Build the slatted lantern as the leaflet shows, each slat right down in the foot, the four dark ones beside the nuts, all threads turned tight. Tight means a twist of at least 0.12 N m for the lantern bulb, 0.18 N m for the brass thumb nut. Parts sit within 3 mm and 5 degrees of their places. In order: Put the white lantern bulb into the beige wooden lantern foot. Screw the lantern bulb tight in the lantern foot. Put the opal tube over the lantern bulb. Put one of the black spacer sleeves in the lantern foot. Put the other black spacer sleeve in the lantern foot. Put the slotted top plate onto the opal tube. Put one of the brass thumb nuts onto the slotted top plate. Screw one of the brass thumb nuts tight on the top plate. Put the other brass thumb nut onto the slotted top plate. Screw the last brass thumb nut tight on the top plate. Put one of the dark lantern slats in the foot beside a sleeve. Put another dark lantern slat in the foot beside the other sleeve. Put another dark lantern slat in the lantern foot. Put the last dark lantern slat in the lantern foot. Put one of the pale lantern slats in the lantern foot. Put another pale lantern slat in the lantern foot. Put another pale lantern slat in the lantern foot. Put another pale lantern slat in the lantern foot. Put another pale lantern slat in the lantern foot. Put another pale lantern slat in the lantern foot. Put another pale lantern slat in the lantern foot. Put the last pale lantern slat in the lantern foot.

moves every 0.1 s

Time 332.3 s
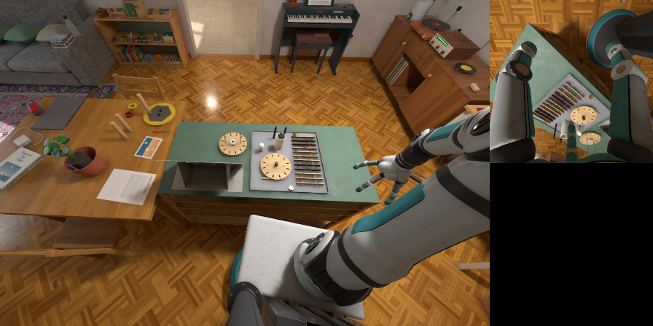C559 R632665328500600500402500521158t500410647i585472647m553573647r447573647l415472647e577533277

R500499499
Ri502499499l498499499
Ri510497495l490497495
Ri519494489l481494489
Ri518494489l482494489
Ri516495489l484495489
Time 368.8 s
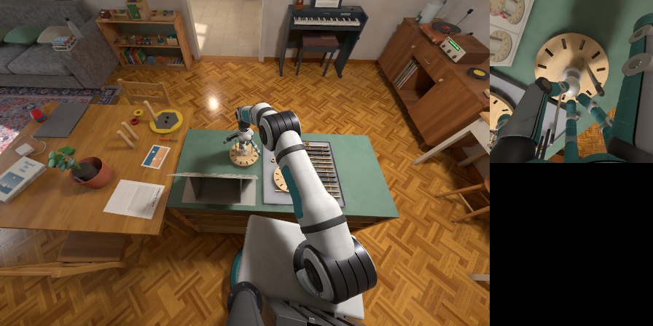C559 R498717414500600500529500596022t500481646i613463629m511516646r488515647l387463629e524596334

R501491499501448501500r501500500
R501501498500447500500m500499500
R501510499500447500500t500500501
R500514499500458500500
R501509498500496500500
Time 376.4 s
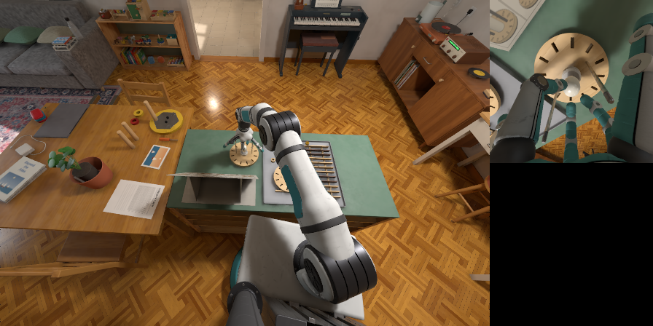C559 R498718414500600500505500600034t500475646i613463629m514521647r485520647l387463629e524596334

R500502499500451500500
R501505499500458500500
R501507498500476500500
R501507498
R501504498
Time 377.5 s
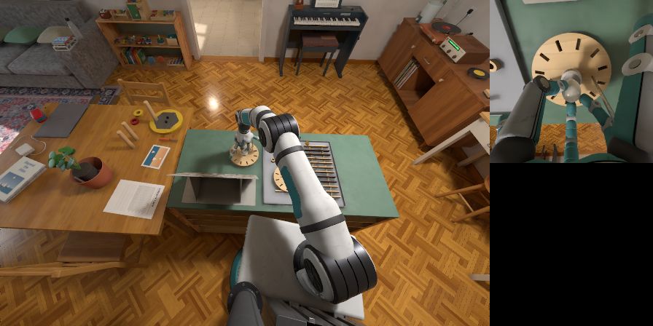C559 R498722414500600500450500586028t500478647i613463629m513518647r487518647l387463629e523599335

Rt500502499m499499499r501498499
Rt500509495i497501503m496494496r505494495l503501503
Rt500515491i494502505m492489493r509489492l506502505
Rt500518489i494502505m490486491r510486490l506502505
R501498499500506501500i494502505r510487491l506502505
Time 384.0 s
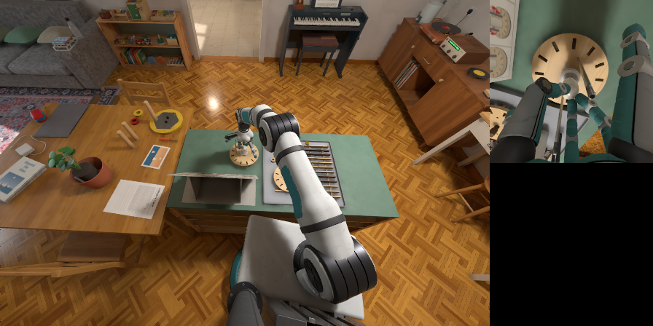C559 R497720414500600500555500584016t500484645i605466636m508512645r492514645l395466636e524598335

hold
hold
Rr502499499
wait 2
R501502498
R502505497t500501500r500499500
R502505496500499500500t500499500r499500500
R501504497m501501500r499501500
R501499497499497499500t500498500
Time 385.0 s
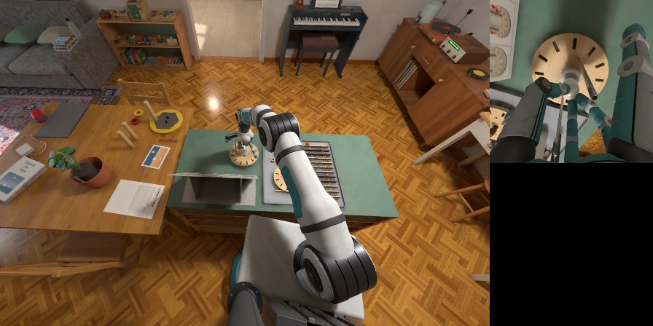C559 R497721415500600501554500584016t500484644i605466636m508512644r491515645l395466636e523598335

R502493497499492500500t500498500m502502500r499501500
R501492498500479500500t500495500m503504500r497504500
R501493498501466500500t500495501i502499498m504505501r496504501l498499498
R500496498500456500500t500495501i505499496m504505501r496504501l495498496
R501497499500450500500t500497502i506498495m503504502r497502501l494498495
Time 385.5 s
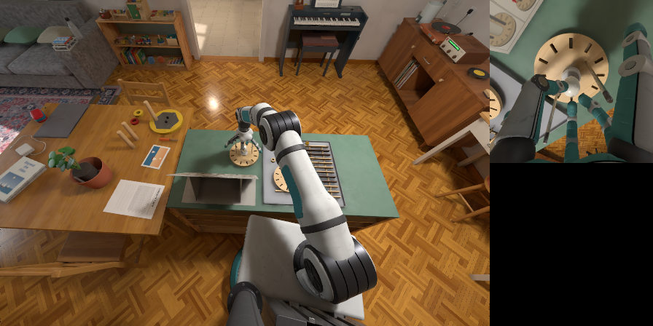C559 R498718414500600500509500600028t500478645i606465635m512517645r488519646l394465634e524596334

R501502499500450500500t500498502i506498495r498501501l494498495
R501504499500456500500t500498501
R501507499500473500500
R501507499500490500500i501500499m501501500r499500500
R501505498i501500499
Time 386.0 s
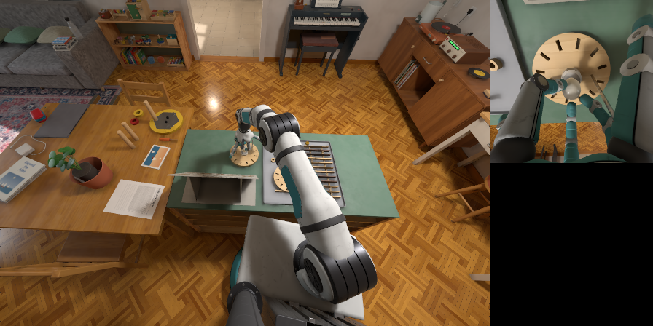C559 R498721414500600500449500586033t500475646i612463630m514519646r486520647l388464630e524599335

hold
hold
Rt500501500m499499500r501499500
Rt500504500m497497500r503496500
hold
Rt500504500m497496500r503496500
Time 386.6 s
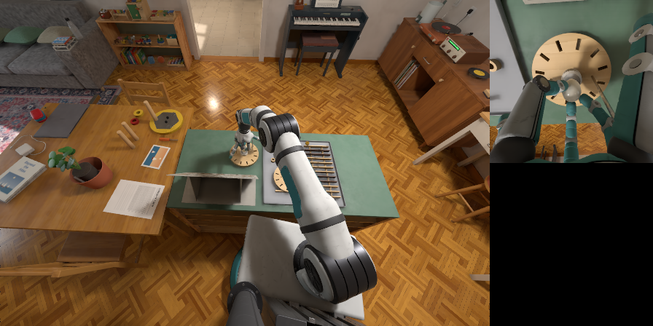C559 R498722414500600500449500586027t500478647i613463629m513518647r487517647l388464630e523599335

Rt500505500m497496500r501500500
Rt500504498i499500501m498497498r502497498
Rt500510494i495502504m495492495r506492495l504501504
Rt500516490i494502505m491488491r510487491l506502505
R500499499500503500500t500516490i494502505m491487491r510486491
R500499499500519500500t500516491i494502505m491487492l506502505
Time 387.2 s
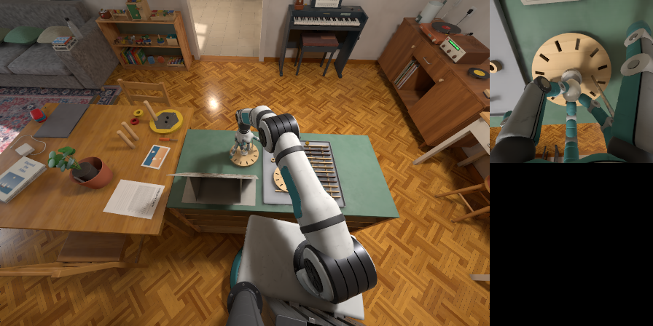C559 R498722414500600500454500589023t500481645i607465634m512516646r489516646l394465635e523599335

R501499499501537500500i494502505r509487492l506502505
R500499498501547500500i494502504m489489492r507486492l506502505
R500499498500550500500i494502504m486491492r504486493l506502504
R500500499500551501500i494502504m485493492
R501501499500547501500i493502504r501483492l503501502
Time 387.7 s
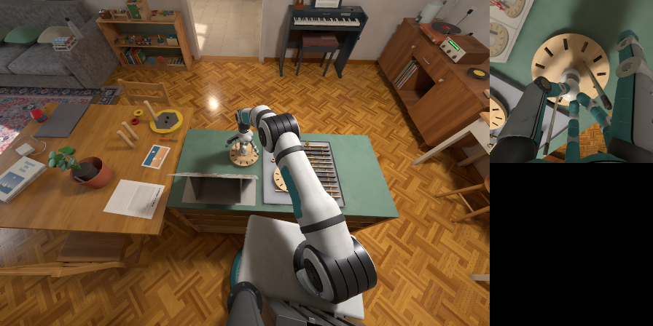C559 R497721414500600501538500592017t500485643i598468641m509512643r493517645l401468640e523599335

R502502498500530500500t500512494i493502504m491497496r500484493l504501502
Rt500505497i496502502m498497498r502491496
Rt500502500i500501500m500500501r499495499l501500500
Rt500499501i505498497m501501502r499498500l497499498
R501499499500500500500i508497495l494498496
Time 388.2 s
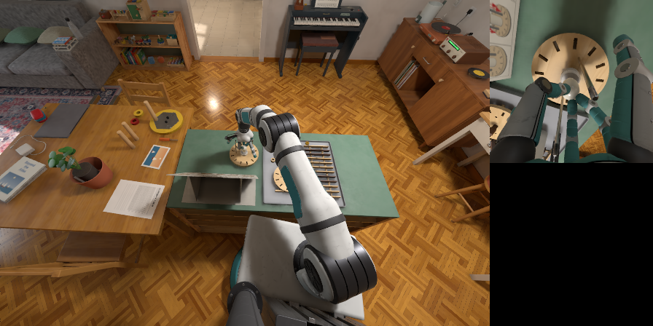C559 R497721414500600501554500584016t500484644i596469642m509513644r491515645l403468641e523598335

Ri508497495m501501501l494498496
Rt500501500i506498496r501498500l495498496
Ri504499497m500499500r501498500l496499497
Ri503499498
R501499499t500502499
Rm499499499r501498499l499500499
hold
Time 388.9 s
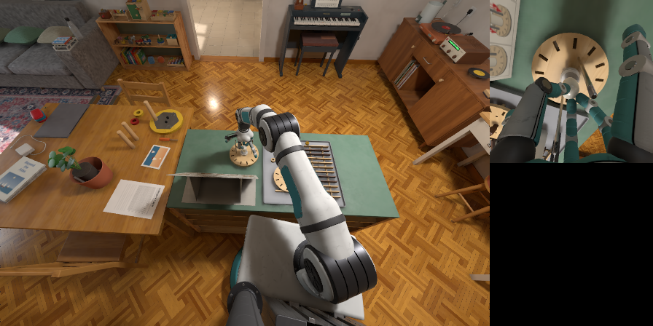C559 R498720414500600500554500584016t500484645i604466636m509512644r491513645l396466636e523598335

hold
R501499499
hold
Rr501498499l499500500
hold
Rt500502500
R501501498t500501500r500499500l501500500
R501504497500501500500t500499500r500501500
R501505497m501501500
Rt500498500r499501500
R501500497499497500500m501502500
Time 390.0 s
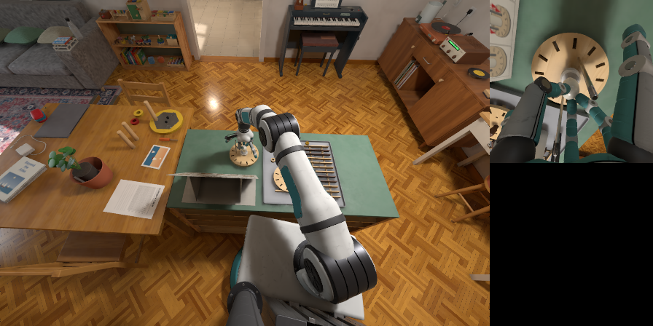C559 R498721414500600501554499584016t500483644i604466636m509512644r491514645l396466636e523598335

R501494497499494500500t500496501m502503501r498503501
R501492498500483500500t500494501m503504501r496504501
R501492498501469500500t500496501i501500499r496504501l498500499
R501495498500457500500t500497501i505498496m503504501r497503501l496499497
R500497499500450500500t500498501i506498495r498502500l495498497
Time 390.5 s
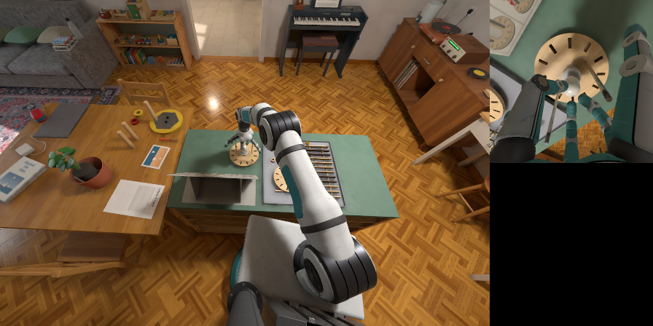C559 R498718414500600500513500599028t500478645i605466635m512517645r487518646l394466635e524596334

R501501499500450500500t500498501i506498495m502503501r498502500l495498496
R501504499500453500500i504499496l496498496
R501507499500469500500i503499497m501502501r499501501l498499498
R500508499500488500500l496499496
R500505499t500499500l496499496
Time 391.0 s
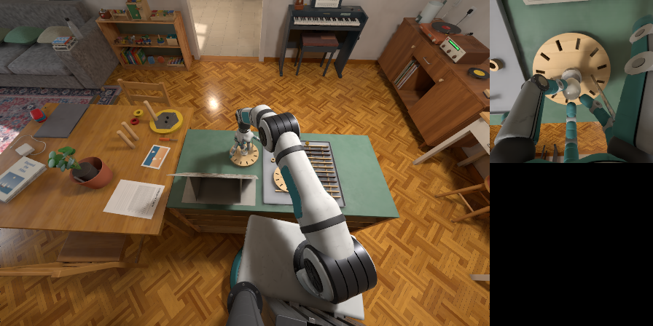C559 R498721414500600500450500586033t500476646i612464630m514520646r485520647l390464632e523599335

R501501498l496499496
Rl498499498
hold
Rm500499500r501499499l497499497
Rt500504500m498497500r503496499
Rm498496500r503496500
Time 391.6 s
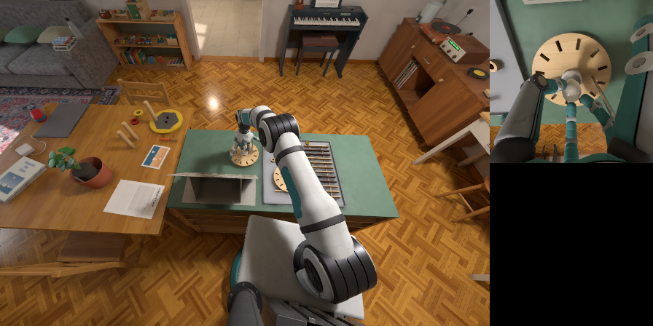C559 R498722414500600500450500587032t500476646i612464629m514519646r486519646l390464632e523599335

Rt500504500m497496500
Rt500504500m499498500
Rt500502499m498498499r502498499
Rt500509495i498501502m495493495r505493495l500500499
Rt500515491i496501504m491488492r509488492l503501502
R501499499500501500500t500517490i494502505m490487491r510486491l505502505
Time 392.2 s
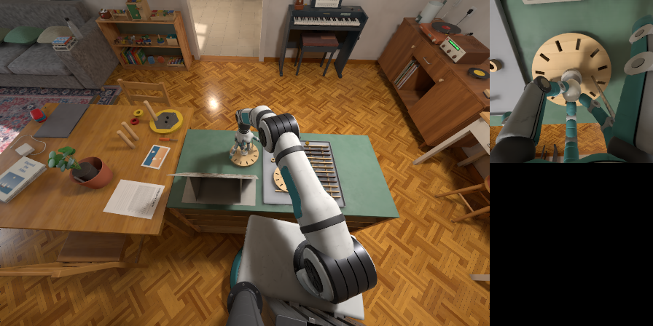C559 R498722414500600500450500587024t500480646i611464631m512517646r488516646l392465634e523599335

R501499499500515500500t500516491i494502505l505502504
R501499499500534500500i494502505l504501503
R500499499500546500500i494502505m489488492r507487492l504501503
R500499499501550500500i494502504m486490492r505485493l505502503
R500500499501550500500i494502504r503485493l503501502
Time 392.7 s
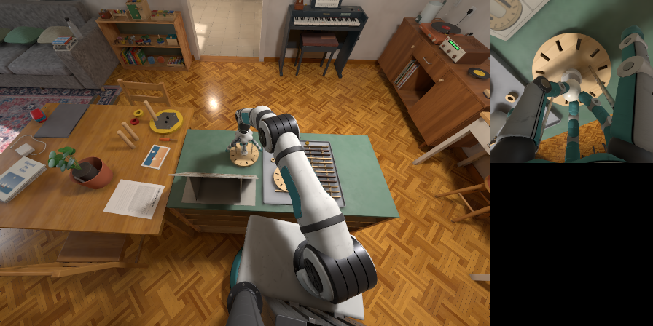C559 R498722414500600500509500600022t500481645i602467638m515512645r493518645l399467640e523599335

R501500499500548501500i494502504m486494493r501483492
R502501498500533501500i493502504m488496494r500482492l503501502
R503503497500514500500t500507497i493502504m495496497r502489495l503501501
Rt500503498i496501502m498499499r500493497l501500500
Rt500499501i502499499m501502501r498497500l498499498
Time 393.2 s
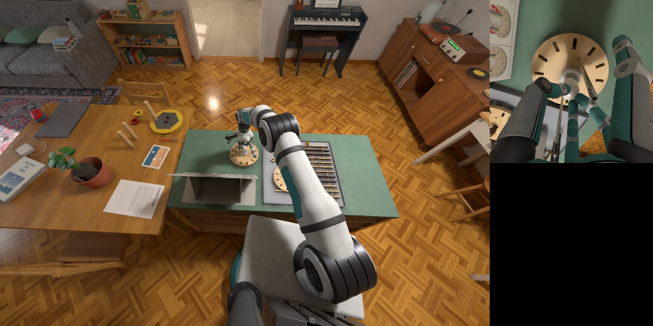C559 R497721414500600501554500584016t500484644i593470643m509512644r493516645l404469642e523598335

R501499499500500500500i507498496l496499497
Ri509497495l495499497
Rt500501500i507498495m500500501r500498500l495499497
Rt500502499i505499496l496499497
R501499499500500500500i503499498r501500499l497499498
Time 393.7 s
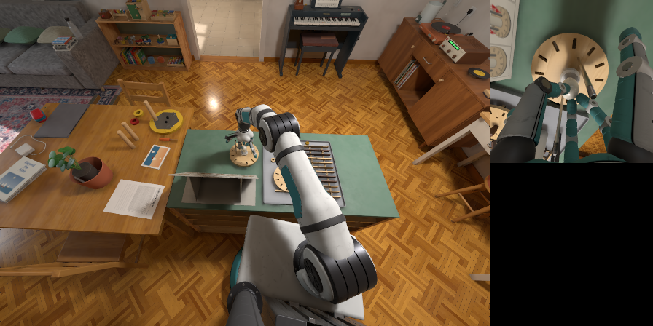C559 R498720414500600501554500584017t500483644i602467638m510513645r491514645l398467638e524598335

Ri503499498r502499499
R501499499
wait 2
R501502498t500501500r501500500
R501504497t500501500r500501500
R501504497t500499500m500501500
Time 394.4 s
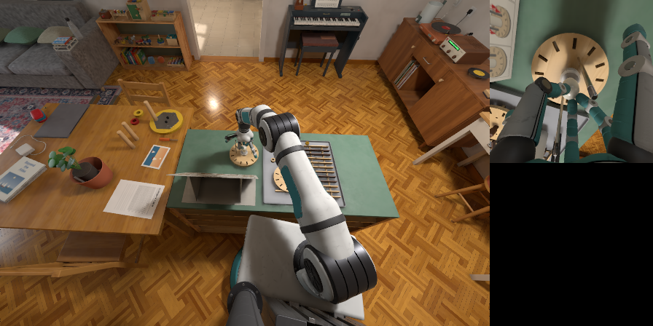C559 R498721414500600501554500584017t500484644i605466636m509513645r492515645l396466636e523598335

R501503497499499500500m501501500r499501500
R501499497499497500500t500498500m501501500
R501494497500492500500t500497500m502502500r498501500
R501492498500479500500t500495500m503503500r497503500
R501493498500467500500t500496501i502499498m503504501r497503501l498499498
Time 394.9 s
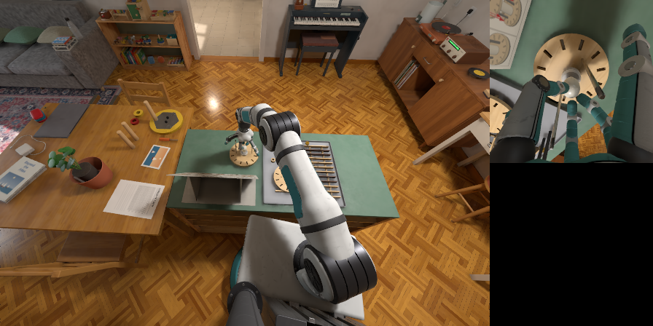C559 R498719414500600500534500594023t500480644i605466636m511515645r490517645l396466636e524597334

R501498499500460500500t500496502i505498496m503505501r496503501l495498496
R501503499501461500500t500497502i506498495m502504501r497503501l493498495
R501507499500474500500i506498495m502503501r497502501l494498495
R501509499500488500500t500498501
R501506499l498499498
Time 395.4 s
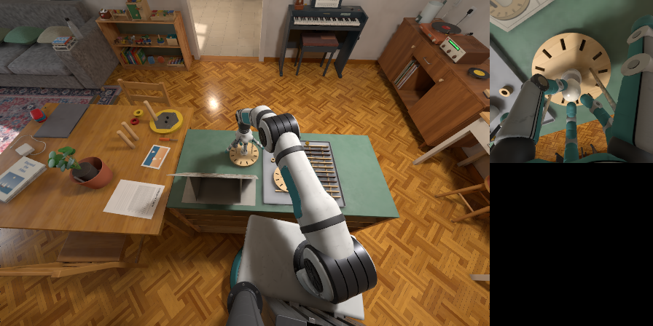C559 R498722414500600500487500599033t500476646i612464630m514520646r486520646l390464631e524599335

Ri501500499
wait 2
Rt500501500m500499500
Rt500505500m498497500r502497500
hold
Rt500505500m497497500r502497500
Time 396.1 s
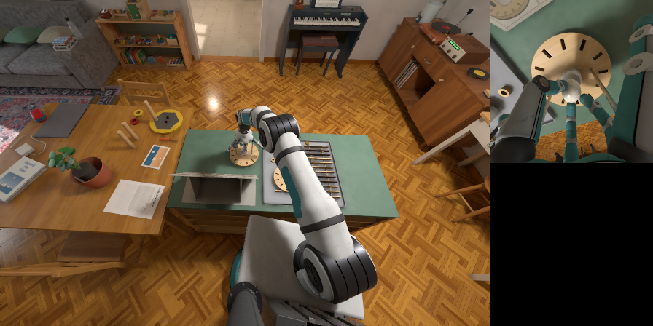C559 R498722414500600500487500599029t500478647i612464629m514518646r487518646l387463629e523599335

Rt500499499m500501500r503497500
Rt500502499m499499500r501500500
Rt500509496i498501502m496494497r504495497l501501501
Rt500516492i494502505m492490494r506491494l504502504
Rt500514493m493491495l508503507
Ri494502505m494491494l508502507
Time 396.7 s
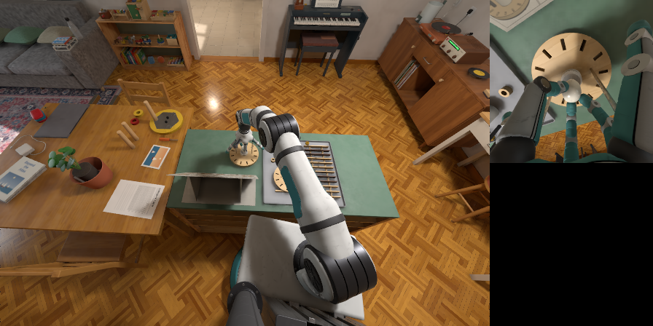C559 R498722414500600500487500599026t500480646i607465634m512517646r488517646l393465634e523599335

R500499499i494502505l507502506
Ri494502505l505501504
Ri494502504m494491495l504501503
R500499499500501500500t500516492i494502504m493489494r507490494
R500500499500507500500t500517491i493502504m492488493r508488493
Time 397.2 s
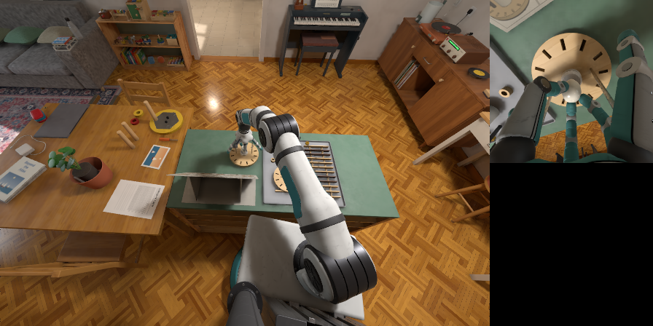C559 R498722414500600500489500599025t500480646i599468640m512517646r488516646l399467639e523599335

R500502499500514500500t500518490i493502504m492487492r509488492
R500503499500520500500i494502504m491487492
R500504499501521500500i495502503r507487492
R500504499501514500500m488489492r505486493
Ri499500500m486491492r503485493
